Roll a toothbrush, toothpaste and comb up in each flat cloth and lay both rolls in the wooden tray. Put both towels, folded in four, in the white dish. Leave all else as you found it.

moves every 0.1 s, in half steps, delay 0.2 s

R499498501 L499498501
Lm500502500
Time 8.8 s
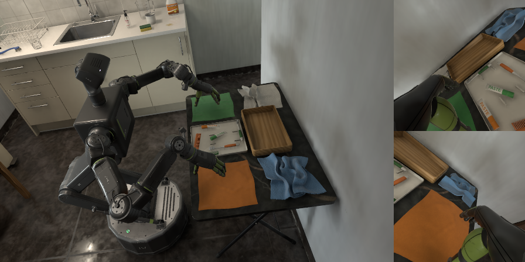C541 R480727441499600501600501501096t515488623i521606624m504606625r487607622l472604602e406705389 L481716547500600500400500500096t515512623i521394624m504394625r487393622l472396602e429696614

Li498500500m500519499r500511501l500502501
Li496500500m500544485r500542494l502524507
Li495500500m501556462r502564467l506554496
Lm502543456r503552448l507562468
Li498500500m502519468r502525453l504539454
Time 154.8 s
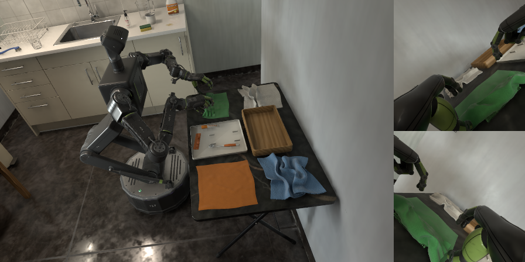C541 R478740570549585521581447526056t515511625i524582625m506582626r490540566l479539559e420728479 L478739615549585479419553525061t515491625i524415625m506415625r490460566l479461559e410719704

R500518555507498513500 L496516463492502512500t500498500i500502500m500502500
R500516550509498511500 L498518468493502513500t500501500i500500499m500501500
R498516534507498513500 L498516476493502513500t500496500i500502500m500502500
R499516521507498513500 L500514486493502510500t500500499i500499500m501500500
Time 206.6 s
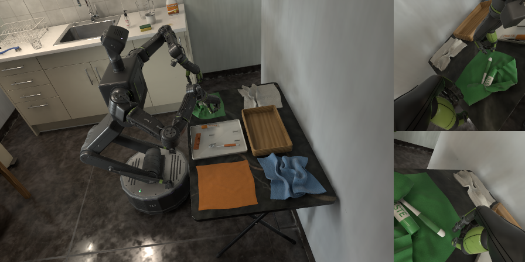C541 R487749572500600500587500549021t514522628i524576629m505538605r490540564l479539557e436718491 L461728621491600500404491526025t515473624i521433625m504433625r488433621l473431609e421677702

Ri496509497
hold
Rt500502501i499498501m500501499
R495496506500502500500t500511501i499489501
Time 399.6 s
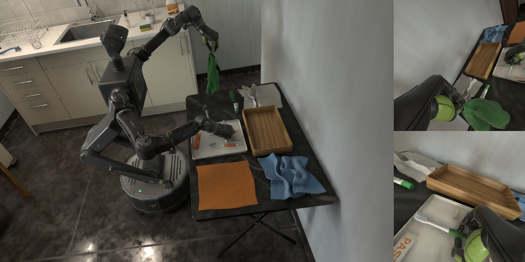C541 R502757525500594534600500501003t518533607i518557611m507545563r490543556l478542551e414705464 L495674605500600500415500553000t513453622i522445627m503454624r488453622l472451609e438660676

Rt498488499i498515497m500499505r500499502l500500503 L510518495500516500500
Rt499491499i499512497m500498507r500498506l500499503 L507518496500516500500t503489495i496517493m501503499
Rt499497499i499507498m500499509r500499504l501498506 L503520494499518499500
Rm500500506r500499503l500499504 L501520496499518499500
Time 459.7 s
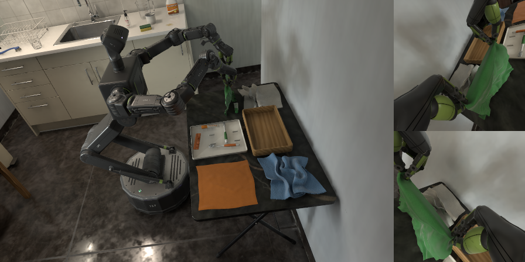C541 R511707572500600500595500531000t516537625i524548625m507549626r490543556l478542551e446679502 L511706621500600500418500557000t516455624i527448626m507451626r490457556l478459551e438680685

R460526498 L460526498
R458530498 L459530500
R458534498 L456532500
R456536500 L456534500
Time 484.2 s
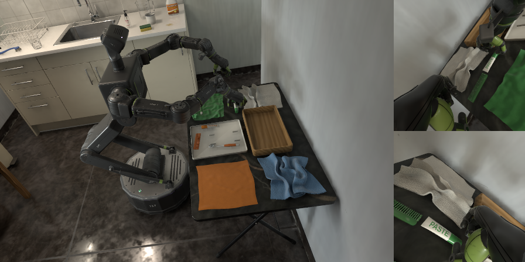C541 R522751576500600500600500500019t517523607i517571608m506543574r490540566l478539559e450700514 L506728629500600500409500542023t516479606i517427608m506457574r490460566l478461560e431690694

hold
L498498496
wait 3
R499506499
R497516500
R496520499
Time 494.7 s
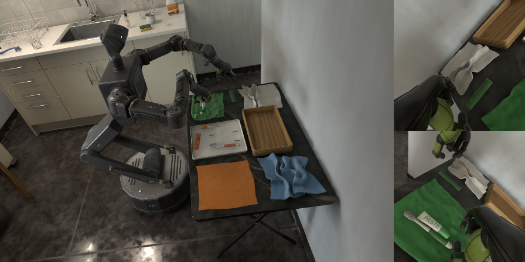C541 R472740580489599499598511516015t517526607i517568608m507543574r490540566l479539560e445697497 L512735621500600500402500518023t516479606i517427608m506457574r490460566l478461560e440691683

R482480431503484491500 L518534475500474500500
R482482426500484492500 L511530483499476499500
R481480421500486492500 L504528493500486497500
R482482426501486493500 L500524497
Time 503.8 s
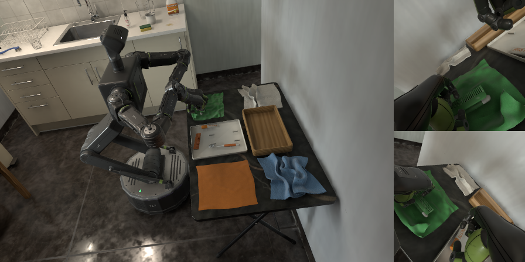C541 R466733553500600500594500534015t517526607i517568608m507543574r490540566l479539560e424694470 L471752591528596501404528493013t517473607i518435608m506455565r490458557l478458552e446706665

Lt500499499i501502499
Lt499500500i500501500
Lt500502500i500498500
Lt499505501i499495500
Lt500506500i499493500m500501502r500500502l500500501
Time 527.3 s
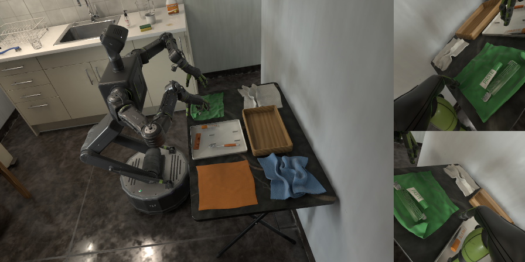C541 R466733555500600500594500534093t515493624i523599626m506603625r490540566l479539560e426694471 L463735623499600501403499525094t515507624i524399626m506397625r490460566l479461560e420690704

R495500517500502500500t500511500i500492499m500488500 L494500497499498504500t500488500i500510500m500512501
R495500517500504500500t500514500i500488500m500488500 L496500496499498504500t500486500i500512500m500512500
R495500517i500487500m500488500 L497500497502498504500t500485500i500511500m500512500
R495500517500502500500t500504500i500489500m500489500 L496500499502498504500t500488500i500511500m500512500
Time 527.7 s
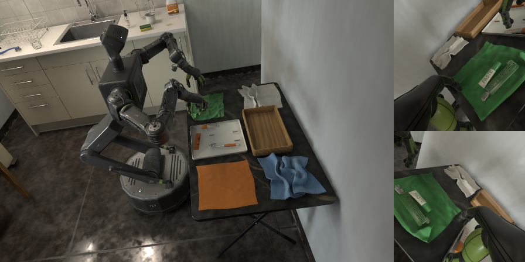C541 R465733559500600500595500531061t515511625i523586625m506586625r490540566l479539560e430694475 L462736623496600500403496524059t515489624i524416626m506414626r490460566l479461560e420690703

R495500514500504500500t500502500i500495500m500495500 L496500499500498503500t500491500i500512500m500512500
R496500513t500498500i501500500m500499500 L496502496500498503500t500501500i500501500m500505500
R496500513501502499500t500505500i500499500m500499500r500500499l500500499 L496502496500498503500t500497499i499503499m500502499r500500499l500500499
R496502513501504499500t500502500m500498500r499500500 L496502499500498503500t500498500i500504500m500504500r499500500l501500500
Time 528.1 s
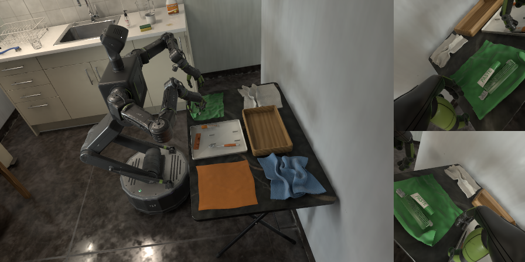C541 R465734562499600500596500529046t515516625i524577625m506577625r490540566l479539560e433695478 L462736622493600500403493522034t515477624i524429626m506428625r490460566l479461560e422690703

R495502511t500504500i500497500 L496502499500498503500t500498500i500505500m500502500r499500500
R495502511500502500500t500501500i500499500 L496502499500498506500t500495499i500505499m500503499r500500498l500500499
R495502511500502500500t500499500 L497504497t500498500i500501500m500502500r501500500l500500501
R496502510500504500500t500499500 L497504497500498503500t500497500i500502500l500500499
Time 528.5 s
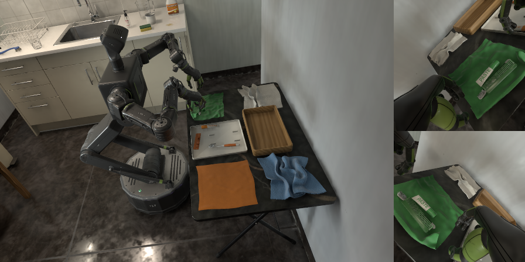C541 R464734565500600501596500527041t515519625i524575625m506576625r490540566l479539559e435696481 L461737622490599500403490521029t515475624i524432625m506430625r490460566l479461559e423690702

R497502509r501500500 L496504499500498503500t500495499i500503500m500503500r500500499l500500498
R496504510500504500500 L497502500500498503500t500501500i500499500m500499500r500500501l501500500
R497504509 L499504499502498504500i500498500m501500500l500500501
R499504507499502499500 L499504499502498504500i500498500
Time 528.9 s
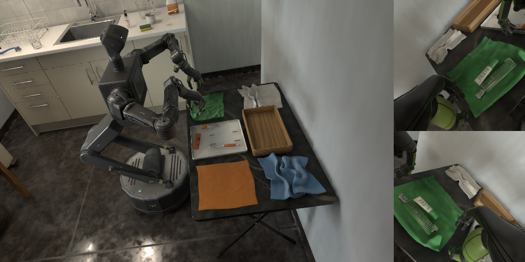C541 R464735567500600501597500525042t515518625i524575625m506576625r490540566l479539559e437696484 L461738622488599500403488520022t515471623i524434625m506433625r490460565l479461558e423691701

R497504506500504500500 L499504499500498503500
R497504506500504500500 L499504499500498503500
R497504506 L499506499499498504500
R497504506500502500500 L499506499
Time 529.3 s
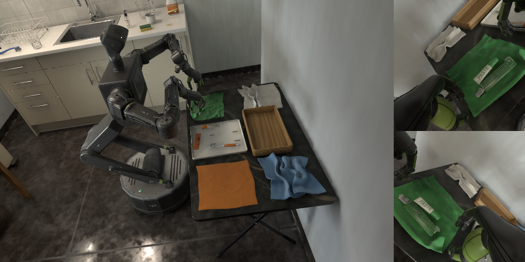C541 R464737569500600500598500522042t515518625i524575625m506576625r491540566l479539559e438697486 L461740622485599500403485518027t515474624i524432625m507432625r490460566l478461560e424691701

R499508504 L497508500
R497512503 L497512500501500501500e501500499
R497518503 L499516499e501500501
R499524501e500506503 L499518499
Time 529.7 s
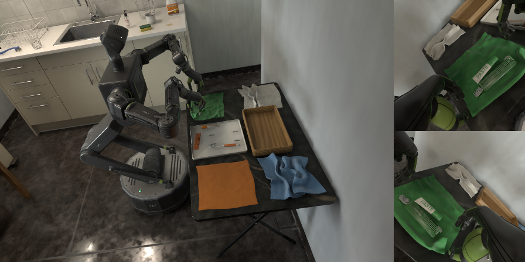C541 R463739570500600500598500521042t515518625i524575625m506576625r491540566l479539559e439698487 L460742622483598500403483517027t515474624i524432625m507432625r490460566l478461560e424692700

R499530501 L497522500
R499530501 L497524500
R499534501 L499526499
R499532501 L499524499
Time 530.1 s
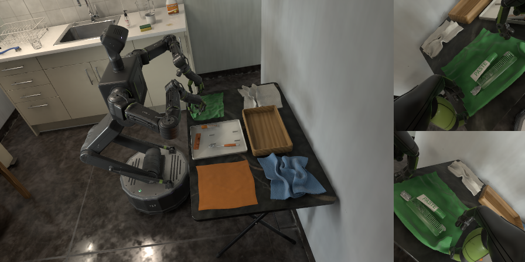C541 R463745571500600500598500521042t515518625i524575625m506576625r491540566l479539559e439701487 L460747622482598500403483517027t515474624i524432625m507432625r490460566l478461560e424694700

R497518500 L499514499
R499504499
hold
L497498500
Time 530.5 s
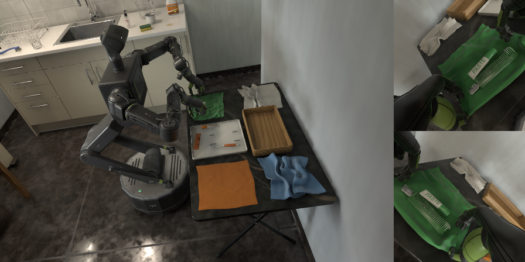C541 R463750571500600500598500521042t515518625i524575625m506576625r491540566l479539559e438704487 L461751622483598500403483517027t515474624i524432625m507432625r490460566l478461560e424696700

hold
hold
R499498499
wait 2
R497498500t500505500i500495500m500495500 L498500493
R496498502 L498502487t500496500i500504500m500505500
Rt500505500i500495500m500495500 L498500490
Rt500505500i500495500m500495500 Li500504500
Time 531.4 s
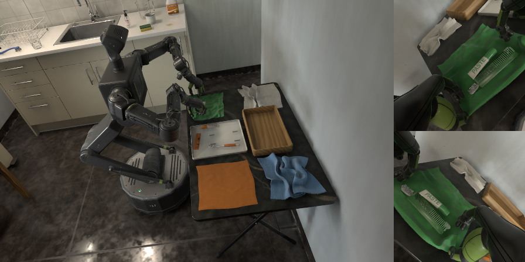C541 R463750571500600500598500521038t515520625i524573625m506573625r491540566l479539559e439704488 L460751621482598500403483517027t515474624i524432625m507432625r490460566l478461560e425696699

Rt500505500i500495500m500495500 Lt500497500i500504500m500505500
Rt500505500i500495500m500495500 Lt500497500i500504500m500505500
Rt500505500i500495500m500495500 Li500504500
Rt500505500i500495500m500495500 Lt500497500i500504500m500505500
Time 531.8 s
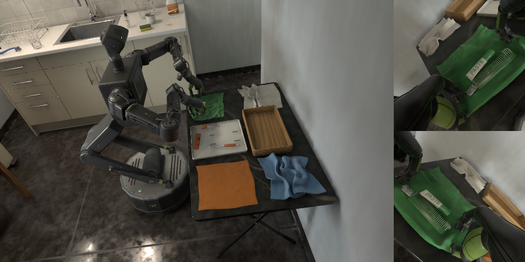C541 R463750571500600500598500521026t515526625i524567625m506567625r491540566l479539559e439704488 L460751620482598500403483517017t515470624i524438625m507438625r490460566l478461560e425696699

Rt500505500i500495500m500495500 Lt500497500i500504500m500505500
Rt500505500i500495500m500495500 Lt500497500i500505500m500505500
Rt500505500i500495500m500495500 Lt499497500i500505500m500505500
Rt500505500i500495500m500495500 Lt499497500i500505500m500505500
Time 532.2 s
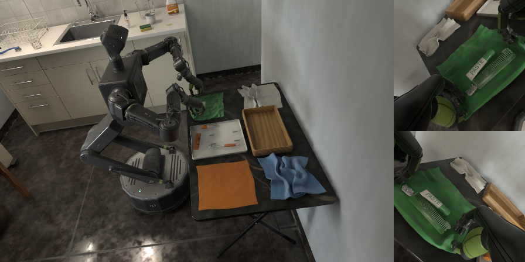C541 R463750571500600500598500521014t515532625i524561625m506561626r491540566l479539559e439704488 L460751620483598500403483517008t516466624i524443625m507445625r490460566l478461560e425696699

Rt500505500i500494500m500494500 Lt500497500i500505500m499505500
Rt500505500i500494500m500494500 Lt500496501i500505500m499505500
Rt500506500i500494500m500494500 Lt500496500i500505499
Rt500506500i500494499m500494500 Lt500495500i500504499
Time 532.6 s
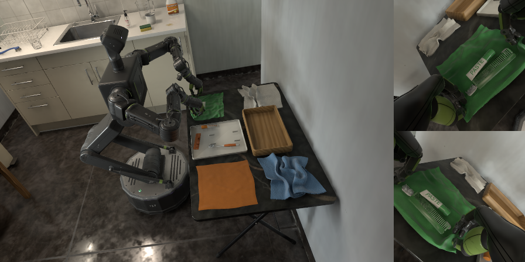C541 R463750571500600500598500521002t515538625i524554626m506554626r491540566l479539559e439704488 L460751620483598500403483517000t515463624i524448626m506450625r490460566l478461560e425696699

Rt500507499i499494498m500495499 Lt500493500
Rt500507499
Rt501508497i498495498m500497498 Lt500493499
Rt501512495i497492497m500495497r500500497l500501498 Lt500494498i499503499m500503499
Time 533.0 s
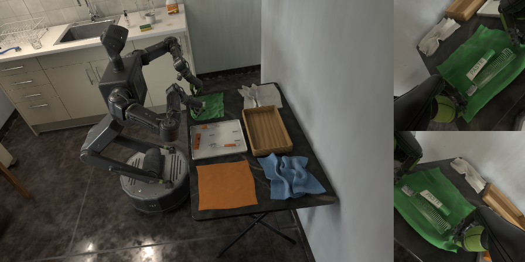C541 R463750571500600500598500521000t515540626i525551626m506549626r491540566l479539559e439704488 L460751620483598500403483517000t515460626i525451625m506451626r490460566l478461560e425696699

Rt502516493i497490496m499494496l501500497 Lt501490496i498506498m500506497r500500498l500500499
Rt502516494i497491497 Lt501485494i497508497m499508495r500500497l501500497
Rr500500497l501501498 Lt501484494m499508495
Rl500500498 Lr500500497l501499497
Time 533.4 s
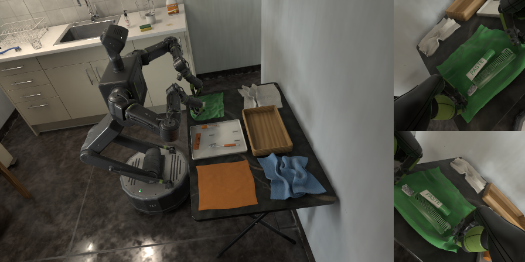C541 R463750571500600500598500521000t514541625i525550626m506547625r491540563l479539557e439704488 L460751620483598500403483517000t515459625i525452625m507451626r490460565l478461559e425696699

Rr499500497l500500498 Lr500500497l501499497
Rr499500497l500500498
Rl500501498 Lr500500497l500500498
Rr500501497l500501498 Ll500500498
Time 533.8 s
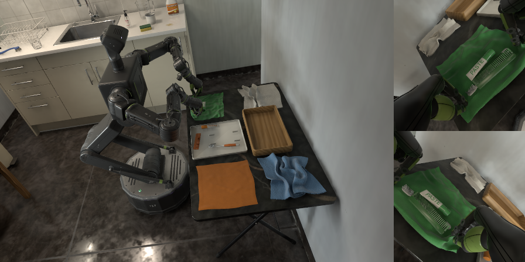C541 R463750571500600500598500521000t514541625i524550626m506547624r490540560l479539555e439704488 L460751620483598500403483517000t515458625i525453625m506452626r491460561l479460555e425696699

Rl500501498 Lr499500497l500500498
Ll500499498
Rr500501499l500501499 Lr500499498
Rl500501499 Ll500499499
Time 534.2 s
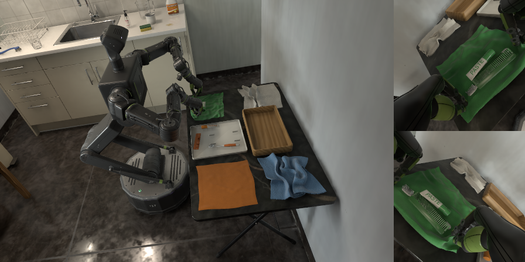C541 R463750571500600500598500521000t514541625i524550626m506547624r490541557l478541552e439704488 L460751620483598500403483517000t515458625i525453625m506452626r490460558l479460553e425696699

Rr500501499 Ll500499499
Rr500501499 Lr499499499
hold
Rr499501499 Lr499499499
Lr500498499
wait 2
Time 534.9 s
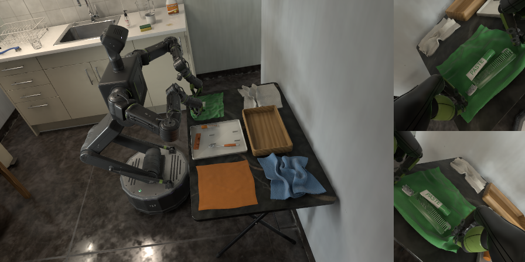C541 R463750571500600500598500521000t514541625i524550626m506547624r489543556l478542551e439704488 L460751620483598500403483517000t515458625i525453625m506452626r490457556l478458551e425696699

hold
hold
L497500497
hold
L499498499
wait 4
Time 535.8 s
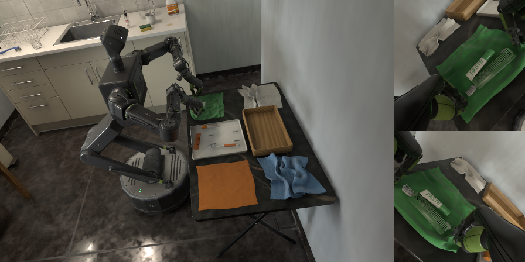C541 R463750571500600500598500521000t514541625i524550626m506547624r489543556l478542551e439704488 L460751620482598500403483517000t515458625i525453625m506452626r490457556l478458551e426696699

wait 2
R493494499 L493490499500500492500
R486488498 L487482499500500486500
R480486498 L483480501500500486500
R480486498 L483480501500500486500
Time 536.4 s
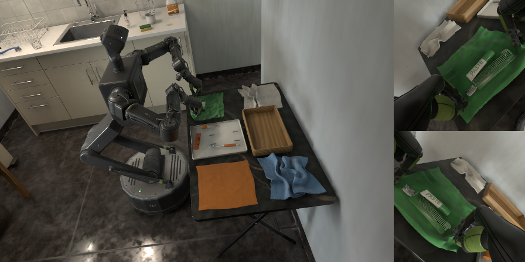C541 R462749571500600500598500521000t514541625i524550626m506547624r489543556l478542551e439704488 L459750620488599500402488517000t515458625i525453625m506452626r490457556l478458551e425696700

R481488496 L484482499501500484500
R483488498 L486482498501500484500
R489492498
L496496499
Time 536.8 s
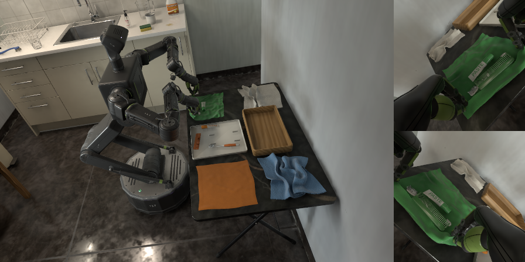C541 R458747570500600500598500521000t514541625i524550626m506547624r489543556l478542551e439703487 L457746620499600500402499517000t515458625i525453625m506452626r490457556l478458551e423696701

hold
hold
hold
Lt500499500i499497501m500497500r500501501l500500501
